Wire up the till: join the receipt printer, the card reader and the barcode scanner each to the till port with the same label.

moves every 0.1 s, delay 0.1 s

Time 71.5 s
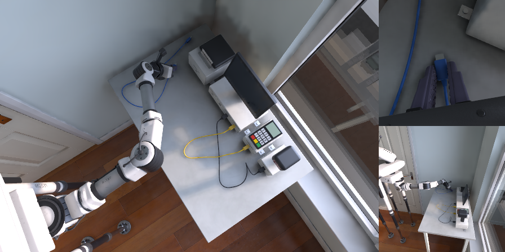C579 R482789375546577544586472459017e465723263

R502505499508500518500
R502506499505500511500
R501506499502500503492
R501504500500500500492
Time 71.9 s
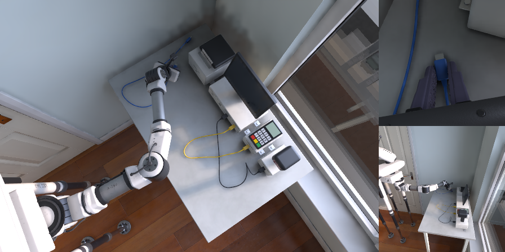C579 R482790375525581554590500457017e470729256

R501503500499500500492
hold
hold
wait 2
R502491496500502500500
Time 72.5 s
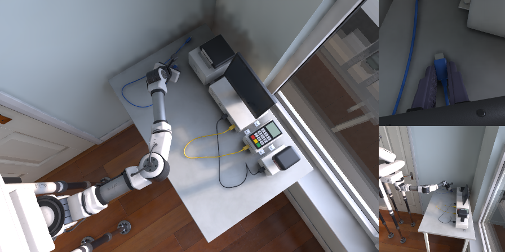C579 R483790375525580554590500457016e470729255

R505479492500504500500
R509467485500505500500
R513465478500507500500
R515475474500509500500
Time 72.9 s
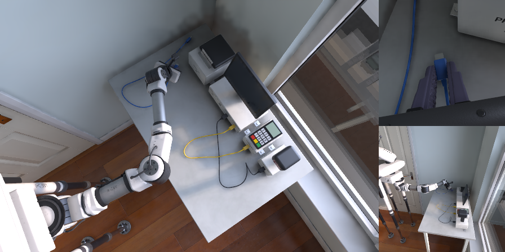C579 R485782371528580553588501452016e471724252

R516487472499510500500
R517495471499510500500
R517498469500510500500
R518499466500511500500
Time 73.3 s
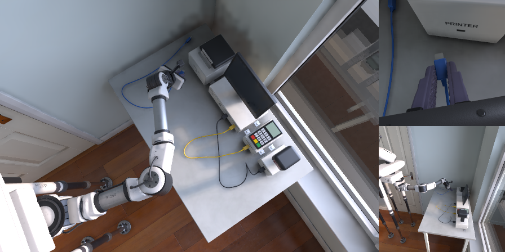C579 R491775359535581548580500441016e473717242

R519499466500511500500e503489477
R516499472500509500500
R512500478500507500500
R512500479500507500500
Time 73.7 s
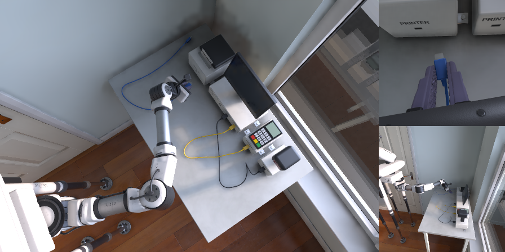C579 R499775345542580542570500429016e475714232

R516502476500508500500
R521509475500509500500
R526516478500510500500
R527517489499508500500
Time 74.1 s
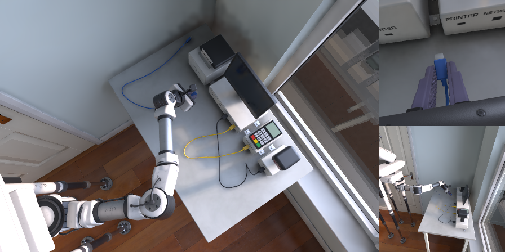C579 R506776335547580537561501421016e476713226

R525513500499504500500
R520507507
R515502507
R508500504
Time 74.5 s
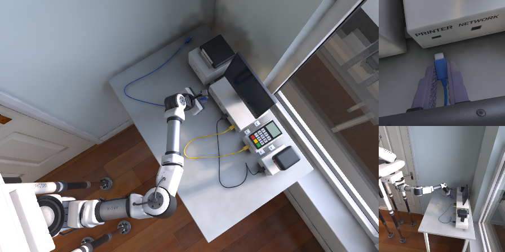C579 R517782333549581533555500417016e477718227

R502500502
hold
hold
R503500502500501500500
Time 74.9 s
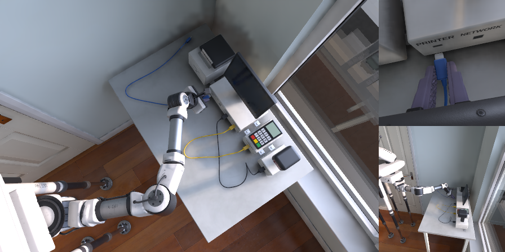C579 R519782335549581533555500417016e477718229

R505500504
R505501504
R505500503
R505500503
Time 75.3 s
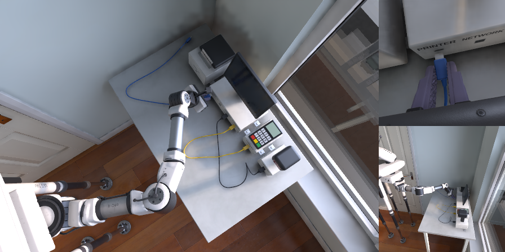C579 R520782336549581532555500416016e477719230

R504500503
R505500504
R507500504
R508500505501500499500
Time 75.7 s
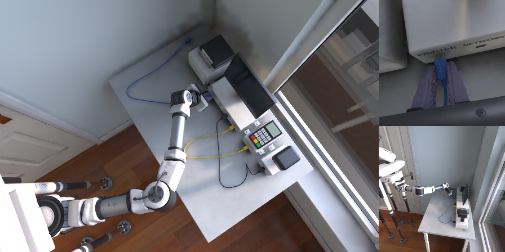C579 R522782337549581532554500416016e476720232

R508500505
R507500505
hold
R501500501
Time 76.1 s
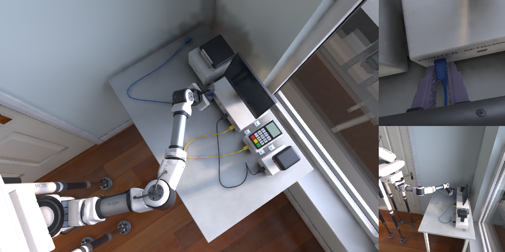C579 R523782338549581532554500416016e476720233

R498500499
hold
R498500499
hold
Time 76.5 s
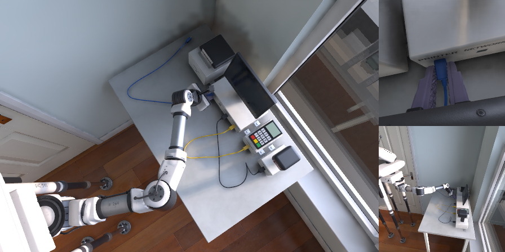C579 R523782338550580533554500416016e477720232

hold
R499500499500500501514
R500500500
hold
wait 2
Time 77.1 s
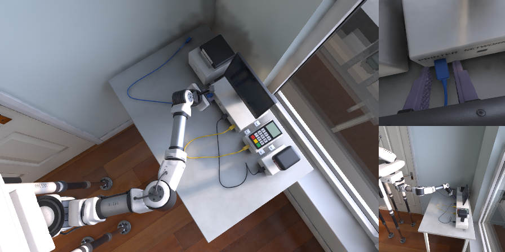C579 R523782338550580533554501416030e476720232

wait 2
R493489496
R485478494500499500500
R474475503500497500500
R465480518500495500500
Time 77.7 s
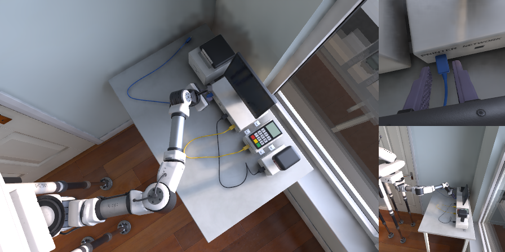C579 R520777336549580533555501416030e476717230

R461489531500494499500
R462497539500494499500e492496531
R464501542500494500500
R466502544500494500500
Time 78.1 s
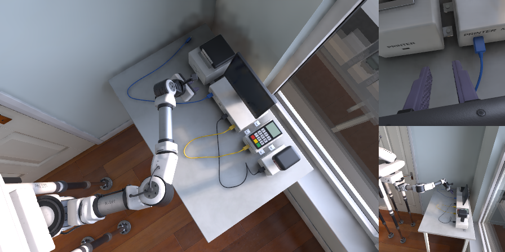C579 R504772348547580537562500421030e474713238

R469505545500494500500
R471507546500494499500
R474510546500494499500
R477511545501494500500
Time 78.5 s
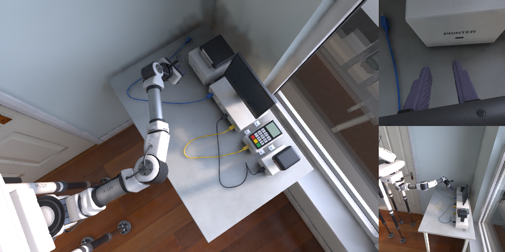C579 R490774368544580541568500427030e468717255

R481514540501495500500
R485515535500496499500
R490514527
R494510518501499500500
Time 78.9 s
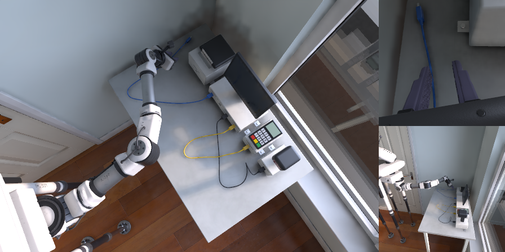C579 R482780385541580544574500432030e460724271

R498505508501499500500
hold
hold
hold
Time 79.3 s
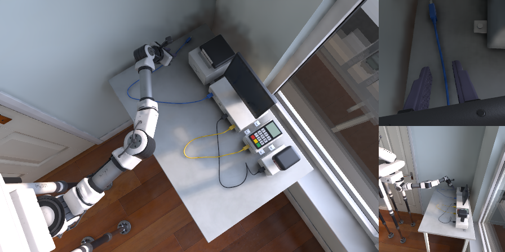C579 R480782390540579545575500433030e457726275

hold
R502509504500500500486
R504518506
R503520505
R502514503
